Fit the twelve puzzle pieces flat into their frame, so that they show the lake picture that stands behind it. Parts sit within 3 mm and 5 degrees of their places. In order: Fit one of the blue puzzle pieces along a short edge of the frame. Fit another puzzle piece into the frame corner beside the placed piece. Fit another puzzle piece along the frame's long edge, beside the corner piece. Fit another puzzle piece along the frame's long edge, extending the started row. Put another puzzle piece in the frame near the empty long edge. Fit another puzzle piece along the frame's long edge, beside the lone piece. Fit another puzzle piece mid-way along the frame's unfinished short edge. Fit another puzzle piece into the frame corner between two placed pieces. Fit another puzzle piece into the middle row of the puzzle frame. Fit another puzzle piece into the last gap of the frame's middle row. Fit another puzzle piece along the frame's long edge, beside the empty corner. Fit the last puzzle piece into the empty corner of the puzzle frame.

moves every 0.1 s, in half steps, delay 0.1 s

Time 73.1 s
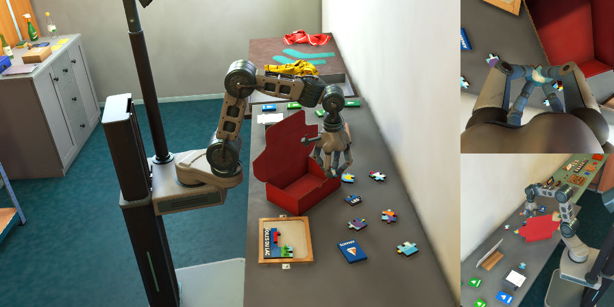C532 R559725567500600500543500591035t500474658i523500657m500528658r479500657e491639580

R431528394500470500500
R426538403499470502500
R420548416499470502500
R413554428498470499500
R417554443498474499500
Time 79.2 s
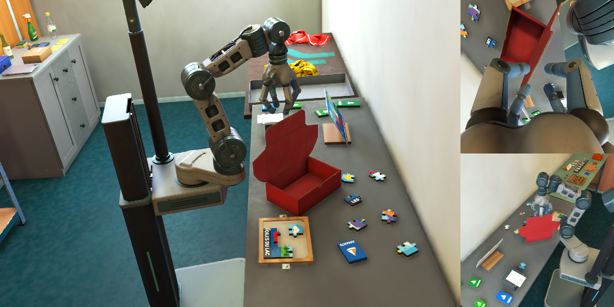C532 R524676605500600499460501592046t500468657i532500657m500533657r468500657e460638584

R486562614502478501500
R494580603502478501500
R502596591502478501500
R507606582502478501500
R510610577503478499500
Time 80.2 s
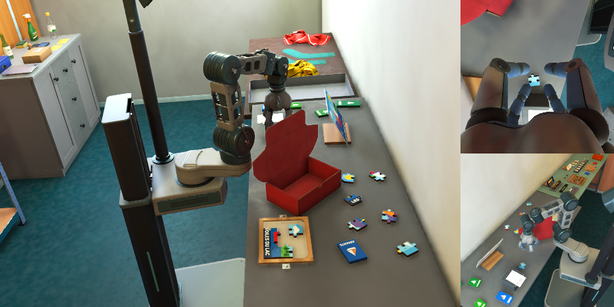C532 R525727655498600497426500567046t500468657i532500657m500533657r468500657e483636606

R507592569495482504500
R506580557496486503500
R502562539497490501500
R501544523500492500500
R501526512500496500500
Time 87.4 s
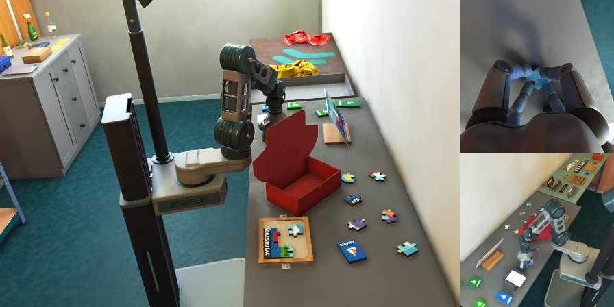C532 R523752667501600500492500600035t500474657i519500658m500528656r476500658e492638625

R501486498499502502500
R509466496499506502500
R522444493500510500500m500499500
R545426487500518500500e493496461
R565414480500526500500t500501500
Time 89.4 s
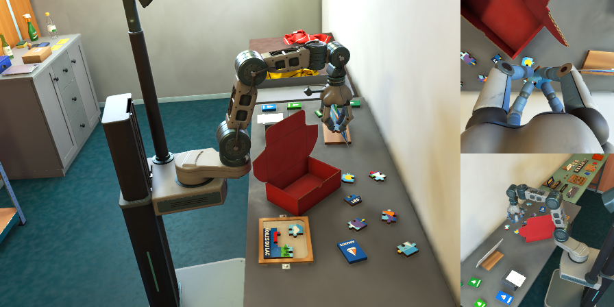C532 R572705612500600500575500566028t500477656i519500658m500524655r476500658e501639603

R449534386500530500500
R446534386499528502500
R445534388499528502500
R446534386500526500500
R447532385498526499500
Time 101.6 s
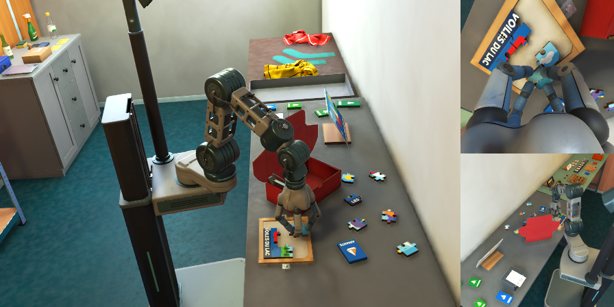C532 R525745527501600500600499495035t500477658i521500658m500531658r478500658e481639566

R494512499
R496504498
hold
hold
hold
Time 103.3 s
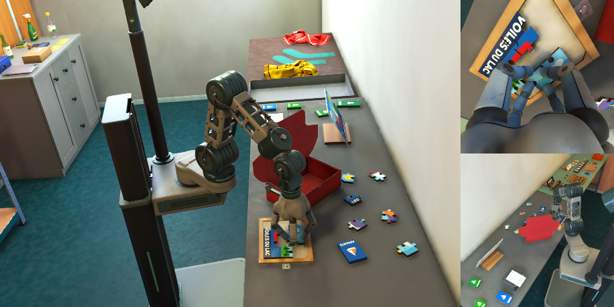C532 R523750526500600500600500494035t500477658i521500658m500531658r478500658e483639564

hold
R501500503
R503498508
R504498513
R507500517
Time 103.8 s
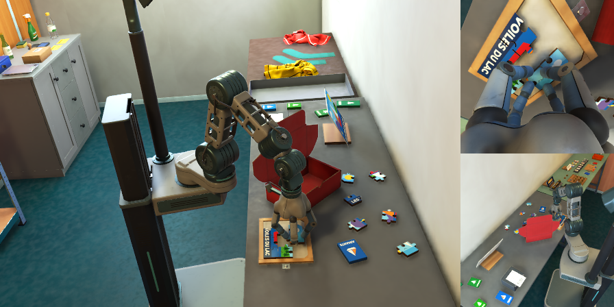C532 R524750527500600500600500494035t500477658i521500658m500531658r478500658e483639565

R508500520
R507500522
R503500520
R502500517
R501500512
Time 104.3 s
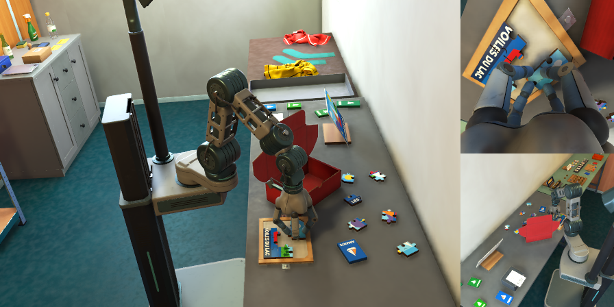C532 R526750532500600500600500494035t500477658i521500658m500531658r478500658e483639568

R500500509
hold
R501500503
hold
hold
hold
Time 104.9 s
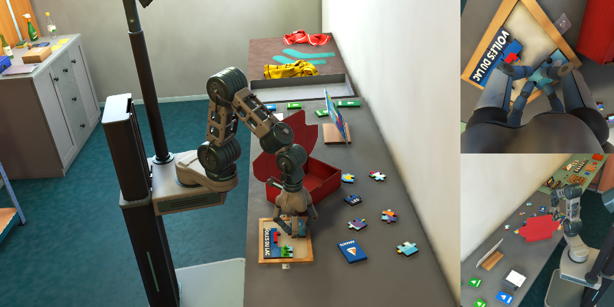C532 R526750534500600500600500494035t500477658i521500658m500531658r478500658e483638569

R501500503
hold
R501500503
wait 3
Rt500501499i498500498m500496498r502500498
R500498500t500492499i508500499m500502499r492500499
Rt500486500i516500500m500506500r486500500
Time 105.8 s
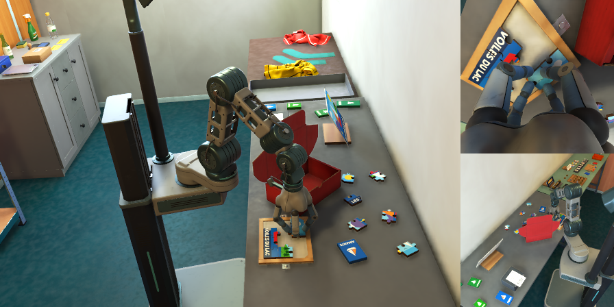C532 R526750534500600500600500494035t500477658i521500658m500531658r478500658e483638569

Rt500486500i516500500m500508500r485500500
Rt500492500
Ri505500500m500503500
hold
hold
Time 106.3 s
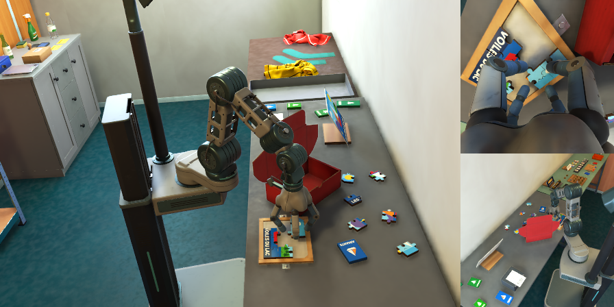C532 R526750534500600500600500494056t500462657i537500657m500537657r463500657e483638569

hold
R500496500
R502486501
R504476502500502500500
R513466500500508500500
R522462498500512500500
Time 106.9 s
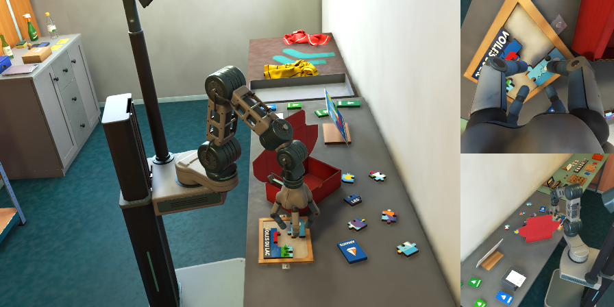C532 R527745534500600500600500492056t500462657i537500657m500537657r462500657e482638571

R516476499500510500500
R506492501
hold
hold
hold
R505500498500504500500
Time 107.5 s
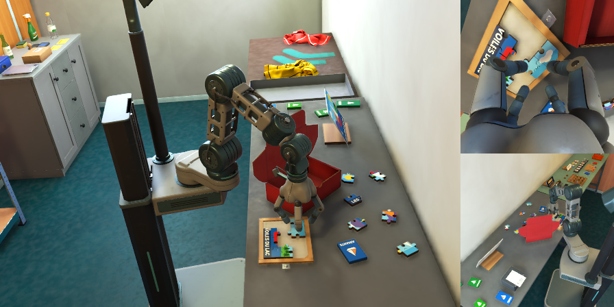C532 R529742534500600500599500487056t500462657i537500657m500537657r462500657e482638572

R523498494500512500500e514504487
R547496493500522500500e527510478
R567498492500534500500e542516475
R586500495500544500500e556522475
R601502501500550500500e565530475
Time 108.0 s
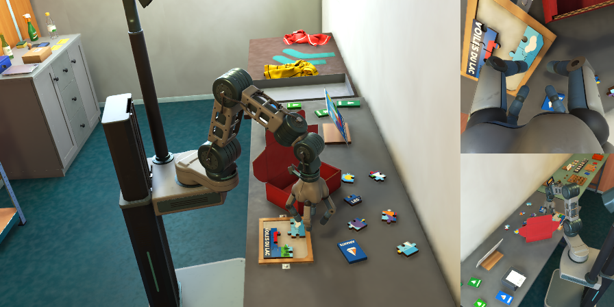C532 R543742532500600500593500463056t500462657i537500657m500537657r462500657e491641567

R606506508501554498500e569536480
R605510514501556498500e568540486
R599514522499554497500e565542491
R587516527498548499500e556542497
R569514527499540497500e545536501
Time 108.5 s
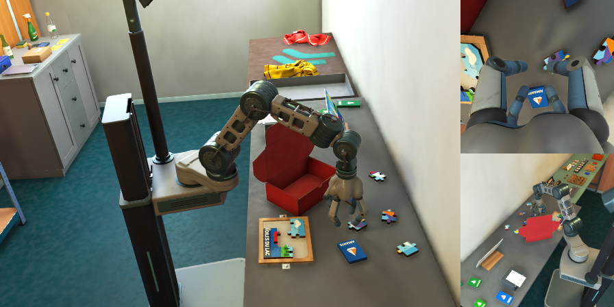C532 R570745537499600500564501423056t500462657i537500657m500537657r462500657e509652563

R548512520499528497500e530526502
R526508511499516497500
R510502503
hold
hold
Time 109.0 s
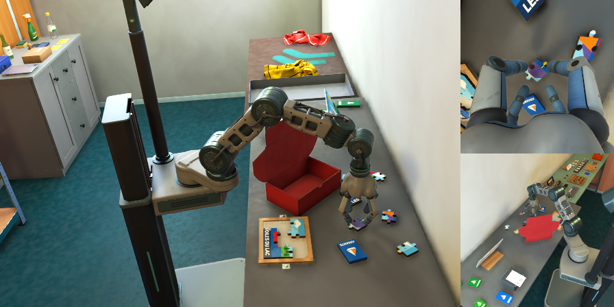C532 R577746539500600500553500415056t500462657i537500657m500537657r462500657e514656564

hold
R500518500
R499534497
R501534498
R500522500
R499512502
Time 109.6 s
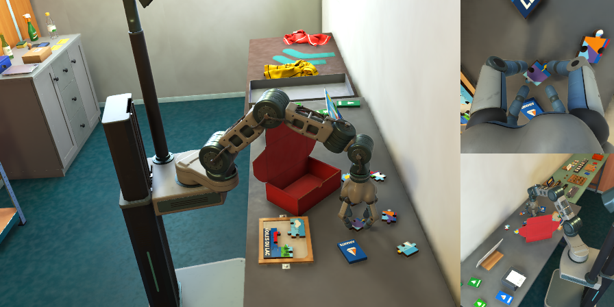C532 R577752539500600500553500415056t500462657i537500657m500537657r462500657e515657563

hold
hold
hold
Rt500505500i495500500m500495500r504500500
hold
Rm500495500
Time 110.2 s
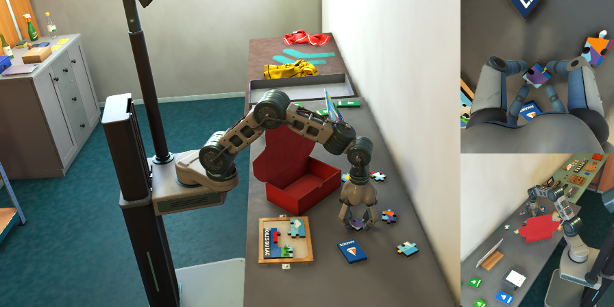C532 R577753539500600500553500415052t500465657i536500658m500536657r463500657e515658563

R500500500t500505500i494500500m500495500r505500500
Rm500495500
Rt500505500i493500499m500495500r505500500
Rt500505500i493500499m500495500r505500500
Rt500505500i493500499m500495500r505500500
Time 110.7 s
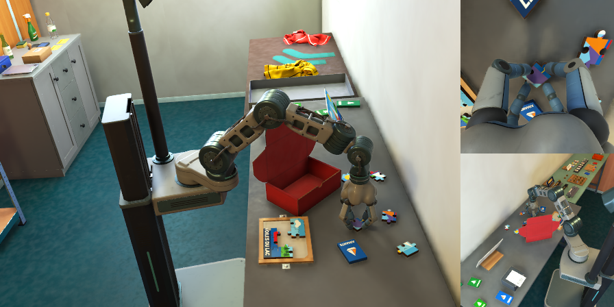C532 R577753539500600500553499415038t500472657i532500658m500528657r467500658e515658563

Rt500505500i499500499m500495500r501500500
Rt500505500m500495500
Rt500505500m500495500
Rt500500501m500495500
R500504500t500500499i499500500m500495500
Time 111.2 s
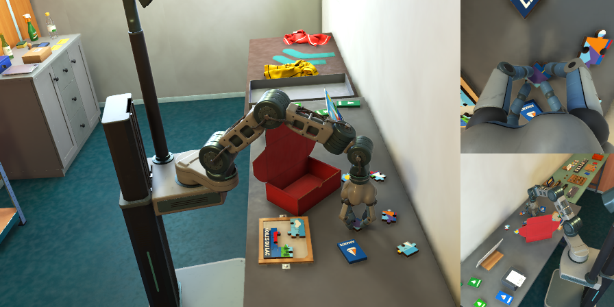C532 R577753539500600500553499415025t500477658i532500658m500521657r468500658e515658563

Rm500498500
Rt500505498i495500498m500496498r505500498
Rt500507498i492500497m500493496r508500497
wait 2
R500496500
R499486502502498501500
R495472502500492500500
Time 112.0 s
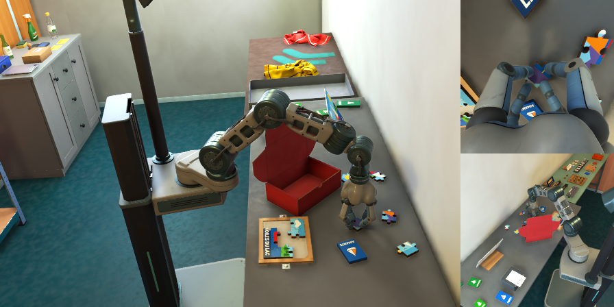C532 R577751539500600500553500415024t500477658i532500657m500521657r468500657e515657563

R486462502500482500500
R469462500500460500500
R451466499500438500500
R437470499500424500500
R432474501499418502500
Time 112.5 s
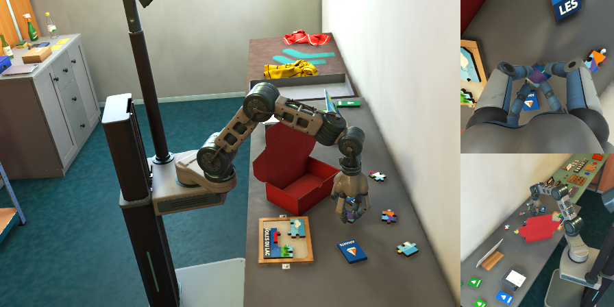C532 R569743539501600500580499440024t500477658i532500657m500521657r468500657e508652563

R429480502501416503500
R428484503501416503500e432476492
R427488502502416501500e431478494
R425490502502416501500e431480498
R427490502499416502500e432480501
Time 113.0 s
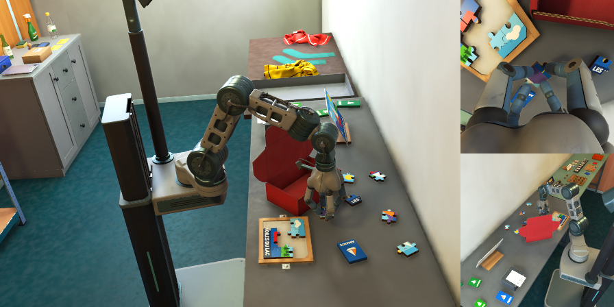C532 R549738540501600500599499513024t500477658i532500657m500521657r468500657e490644563

R423488501499416502500
R423490501502416501500
R426498504502416501500
R433512512499416502500
R438524520499418502500
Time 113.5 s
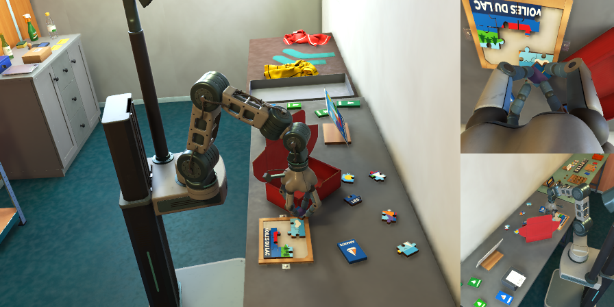C532 R529737541501600500561499579024t500477658i532500657m500521657r468500657e471639563

R449530521500426500500
R459534519500438500500
R473536513499458502500
R486534509499476502500
R495522504502488501500
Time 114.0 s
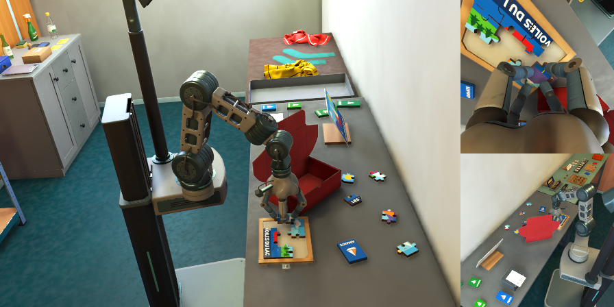C532 R518746545500600499510501600024t500477658i532500657m500521657r468500657e463637564

R497510501
R498502499500500500500
hold
hold
hold
R500502500
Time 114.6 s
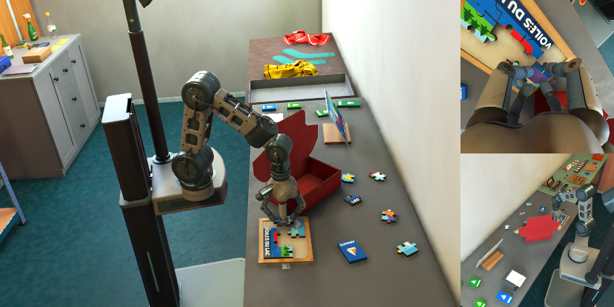C532 R518748546500600500506500600024t500477658i532500657m500521657r468500657e464638564

hold
R498506499
R498508499
R500510500
R502508501
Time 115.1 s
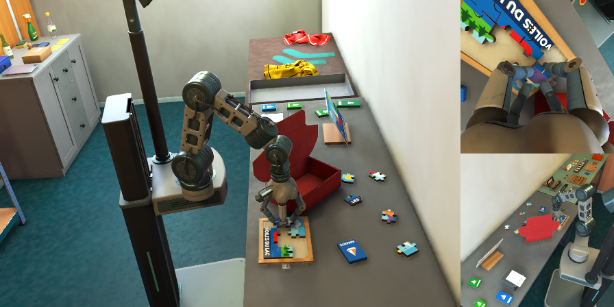C532 R517750546500600500506500600024t500477658i532500657m500521657r468500657e465638563

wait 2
R500500500
hold
Rm500493497
Rt500502498i495500498m500498498r505500498
Rt500493499i500500499m500508499r500500499
Rt500487500i503500500m500515500r496500500
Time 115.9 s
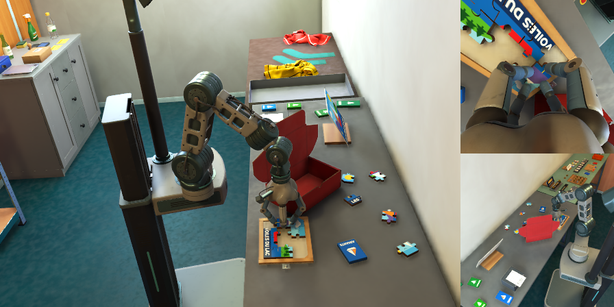C532 R518750546500600500506500600024t500477658i532500657m500521657r468500657e465638563

Rt500487500i504500500
Rm500510501
Rt500497500
hold
hold
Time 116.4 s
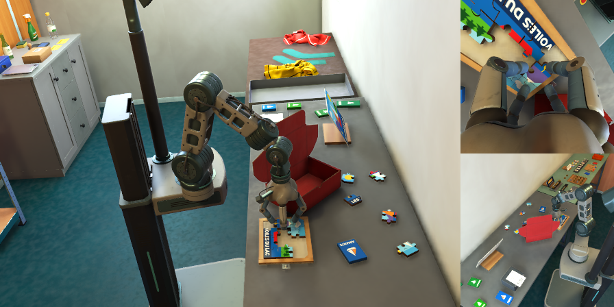C532 R518750546500600500506500600053t500464657i536500657m500536658r464500657e465638563

R500498500
R500496500
R500490500
R504480497500498500500
R521464490500492500500
R544450485500486500500
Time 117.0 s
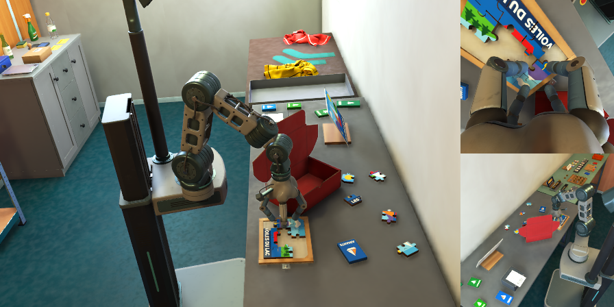C532 R519745545500600500504500600053t500464657i536500657m500536658r464500657e464638564

R575446482500478500500
R599452488500470500500
R612470515500470500500
R616490545500472500500
R614508566498474499500e591530516
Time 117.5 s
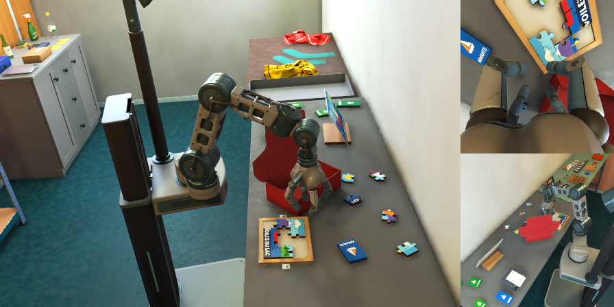C532 R542735545500600501482499598053t500464657i536500657m500536658r464500657e476640563

R610520575498474499500
R604528577500476500500
R603532576501476498500
R593532569499478497500
R575530555499482497500
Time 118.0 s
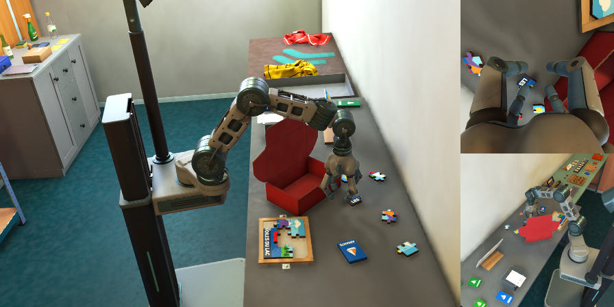C532 R570742564499600500459499591053t500464657i536500657m500536658r464500657e502649570

R554528539499488497500
R535526525501492498500
R519516512
R507506504
R502502501
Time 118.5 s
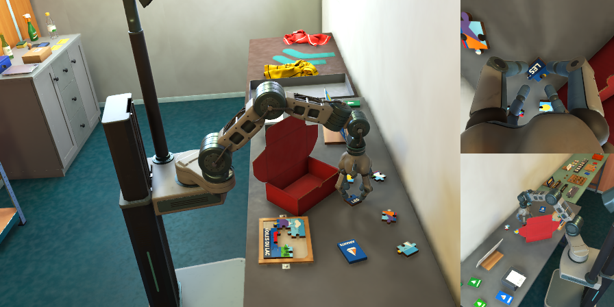C532 R582748572500600500452500588053t500464657i536500657m500536658r464500657e514656575

hold
hold
R501512503t500502499i497500499m500496499r503500499
R501522503t500508497i487500496m500487495r513500496
R502524501500502500500t500503499i496500499m500495499r504500499
R500518500t500509497i487500495m500487495r513500495
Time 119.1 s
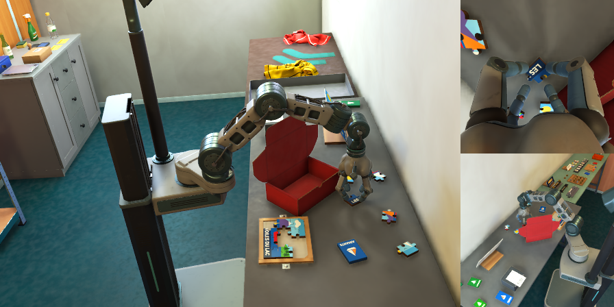C532 R582751572500600500452500588042t500468656i530500656m500529655r470500656e516657575

R498512499t500499501i501500501m500501501r499500501
R500504500t500505499i490500497m500491497r510500497
Rt500497502i503500502m500503502r497500502
Rt500504499i494500499m500494499r506500499
Rt500500502i503500504m500503504r497500504
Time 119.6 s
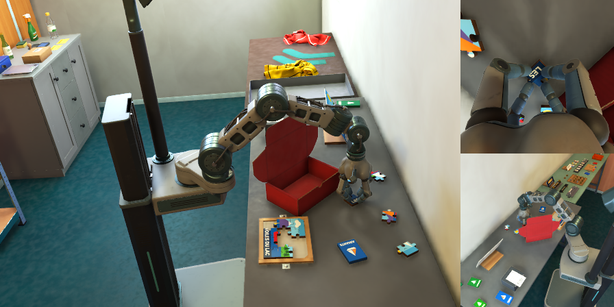C532 R582753572500600500453500588032t500472655i523500654m500523654r477500654e516658575

Rm500501503
Rt500501502i502500503m500501503r498500503
Rt500503501i500500502m500497501r501500502
Rt500504500i498500501m500495500r502500501
Rt500505500m500495500r503500501
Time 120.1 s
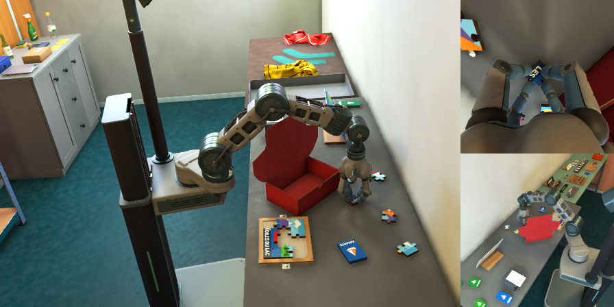C532 R582752572500600500453500588030t500474658i523500657m500523658r478500657e516658575

R498506499t500505500i496500501m500495500r504500501
Rt500505500i496500501m500499500r504500500
Rt500505500i496500500m500500499r505500500
Rt500500499i495500500r506500500
Rt500500499i495500500
